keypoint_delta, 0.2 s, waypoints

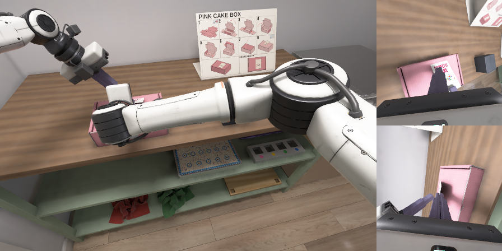R -184 350 437, -20 50 84, 12 87 -49, 0. L -232 353 502, 42 87 26, 88 -46 13, 0. Base. Head 0 46. Camera 1341, 0 72 70, 100 0 0

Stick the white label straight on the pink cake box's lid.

R502518493500504498499496502 L524520505500500502500500502 B500500500
